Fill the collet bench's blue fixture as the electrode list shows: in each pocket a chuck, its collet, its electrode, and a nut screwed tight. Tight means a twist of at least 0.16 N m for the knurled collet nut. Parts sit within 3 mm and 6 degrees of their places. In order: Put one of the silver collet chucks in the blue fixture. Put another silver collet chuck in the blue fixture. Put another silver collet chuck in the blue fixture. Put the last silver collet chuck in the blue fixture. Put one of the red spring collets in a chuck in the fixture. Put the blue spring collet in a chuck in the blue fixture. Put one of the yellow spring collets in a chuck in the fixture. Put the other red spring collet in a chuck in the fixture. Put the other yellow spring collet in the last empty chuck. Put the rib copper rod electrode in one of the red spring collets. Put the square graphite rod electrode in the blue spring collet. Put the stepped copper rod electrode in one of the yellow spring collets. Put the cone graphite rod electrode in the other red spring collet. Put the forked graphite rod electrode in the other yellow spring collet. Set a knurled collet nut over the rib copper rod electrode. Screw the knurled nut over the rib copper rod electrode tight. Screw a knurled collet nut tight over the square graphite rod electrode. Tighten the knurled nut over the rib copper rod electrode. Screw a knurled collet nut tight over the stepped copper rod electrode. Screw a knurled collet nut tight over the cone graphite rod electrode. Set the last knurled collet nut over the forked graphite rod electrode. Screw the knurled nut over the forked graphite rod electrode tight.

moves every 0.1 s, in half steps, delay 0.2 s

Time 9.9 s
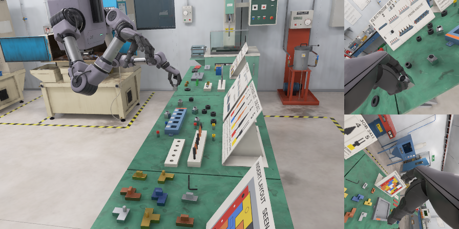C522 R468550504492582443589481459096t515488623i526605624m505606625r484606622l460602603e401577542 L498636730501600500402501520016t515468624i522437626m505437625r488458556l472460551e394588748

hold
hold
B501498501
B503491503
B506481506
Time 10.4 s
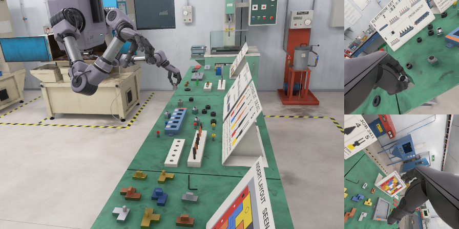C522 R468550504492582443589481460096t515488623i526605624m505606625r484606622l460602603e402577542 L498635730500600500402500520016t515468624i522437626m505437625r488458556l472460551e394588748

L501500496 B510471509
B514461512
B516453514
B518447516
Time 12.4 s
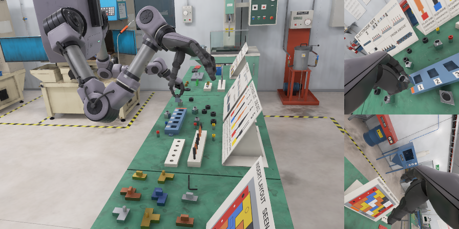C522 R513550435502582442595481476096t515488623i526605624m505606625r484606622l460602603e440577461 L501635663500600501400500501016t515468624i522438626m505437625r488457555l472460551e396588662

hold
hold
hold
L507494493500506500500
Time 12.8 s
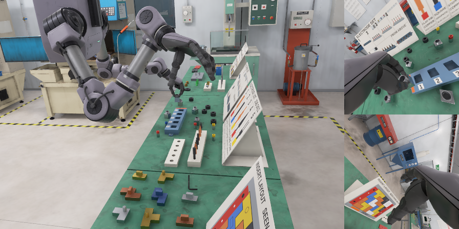C522 R513550435502582442595481476096t515488623i526605624m505606625r484606622l460602603e440577461 L501635663500600501400500501016t515468624i522438626m505437625r488457555l472460551e396588663

L513494484500514500500
L520510477500522500500
L523530475500528500500
L517540480499528499500
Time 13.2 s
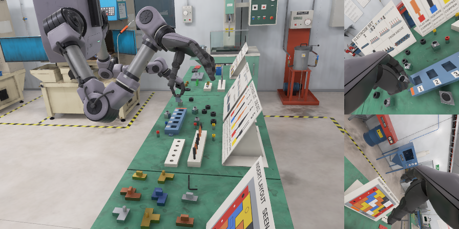C522 R513550435502582442595481476096t515488623i526605624m505606625r484606622l460602603e440577461 L503635660500600501401500511016t515468624i522438626m505437625r488457555l472460551e398589661

L511536489499528499500
L503526497500522500500
L501514499500516500500
L500508500499510501500
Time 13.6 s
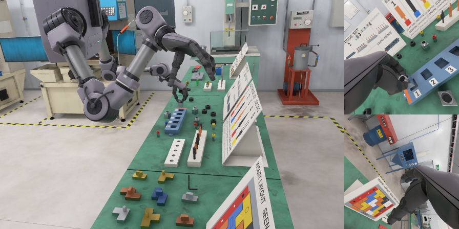C522 R513550435502582442595481476096t515488623i526605624m505606625r484606622l460602603e440577461 L506643657500600500405500530016t515468624i522438626m505437625r488457555l472460551e403591658

hold
hold
hold
L500500500
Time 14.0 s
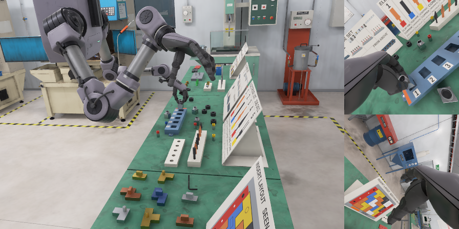C522 R513550435502582442595481476096t515488623i526605624m505606625r484606622l460602603e440577461 L506644657500600500406500534016t515468624i522438626m505437625r488457555l472460551e404591659

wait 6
L499506501500488494500
L500514503499478490500
L497516500499482493500
L500510500
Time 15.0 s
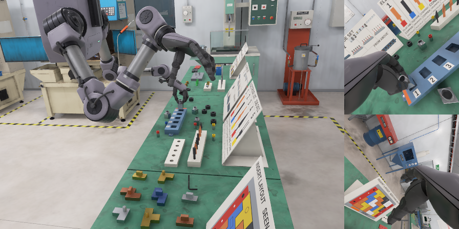C522 R513550435502582443595481476096t515488623i526605624m505606625r484606622l460602603e440577461 L506645658502600500404502529016t515468624i522438626m505437625r488457555l472460551e402592657

L503506500
L503504500
L500504500
L500504500
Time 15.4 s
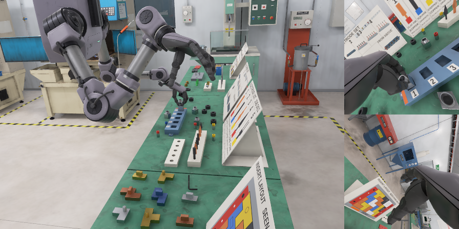C522 R513550435502582442595481476096t515488623i526605624m505606625r484606622l460602603e440577461 L506648658504600499403504524016t515468624i522438626m505437625r488457555l472460551e401593655

L500504500
hold
hold
hold
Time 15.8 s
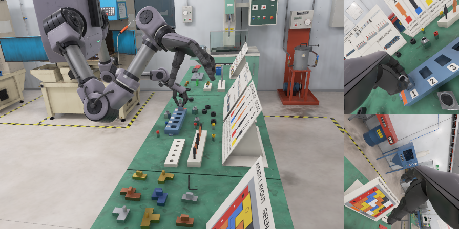C522 R513550435502582442595481476096t515488623i526605624m505606625r484606622l460602603e440577461 L506649658504600499403504524016t516468624i522438626m505438625r488457555l472460551e401593655

L500506500
L500512500
L500514500
L500512500
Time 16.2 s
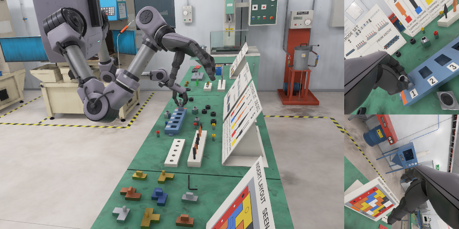C522 R513550435502582442595481476096t515488623i526605624m505606625r484606622l460602603e440577461 L506650657504600499403504524016t516468624i522438626m505438625r488457555l472460551e401593654

L500508500t501480493i499514495m500507497
L500504500
hold
hold
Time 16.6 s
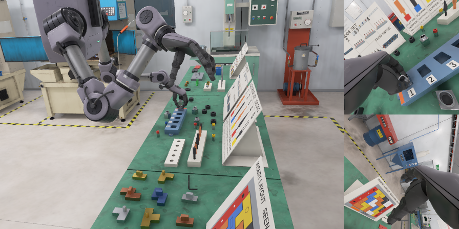C522 R513550435502582442595481476096t515488623i526605624m505606625r484606622l460602603e440577461 L506652657504600499403504524016t516468624i522438626m505438625r488457555l472460551e402593653

L501500501500498500500t501485495i499511496m500505498
Lt500495499i500504499m500502500
Lt500501500i500499500m500499500
hold
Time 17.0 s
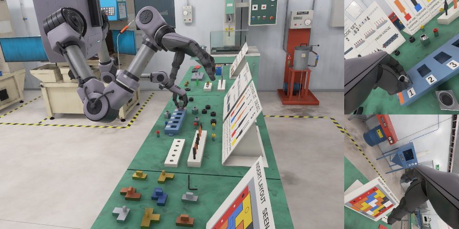C522 R513550435502582442595481476096t515488623i526605624m505606625r484606622l460602603e440577461 L506652657504600499403504523018t516470624i522438626m505437625r488457555l472460551e402594653

L499500501i500499500m500499500
Lt500500499i500499500m500499500
Lt500502500i500497500m500497500
L500500500t500507500i501492500m500492500r500501503l500501502
Lt499510500i501490499m500491500r500503506l500501504
L500488500t499507500i501493500r500502507l500501504
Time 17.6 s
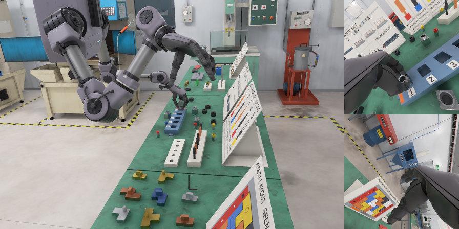C522 R513550435502582442595481476096t515488623i526605624m505606625r484606622l460602603e440577461 L506652658504600499403504523025t516473624i522433626m505433625r488457556l472460551e402593653

L500476500r500502507l500501505
L499466518501500501500l500501504
L500458542500502503500r500501503l500501504
L500464571500502503500
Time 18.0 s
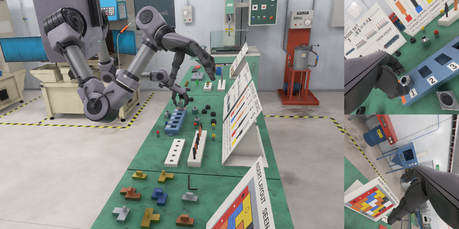C522 R513550435502582442595481476096t515488623i526605624m505606625r484606622l460602603e440577461 L506648659504600500403504523039t515480624i523426626m505426625r489460564l473462557e401592656

L499476589r500500501
L497490599500502503500
L497498602500504503500
L500506593
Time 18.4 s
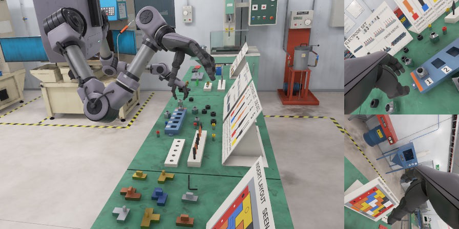C522 R513550435502582443595481476096t515488623i526605624m505606625r484606622l460602603e440577461 L505643677502600500403502524039t515480624i523426626m505426625r489460566l473462559e402582672

L499512583500502500500
L497520565
L499524549501502501500
L500524528
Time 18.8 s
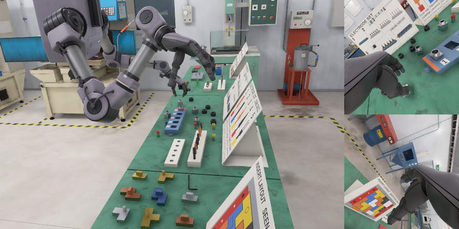C522 R513550435502582443595481476096t515488623i526605624m505606625r484606622l460602603e440577461 L505645695502600500403502526039t515480624i523426626m505426625r489460566l473462559e407575680

L500520514501502501500
L499512504
hold
hold
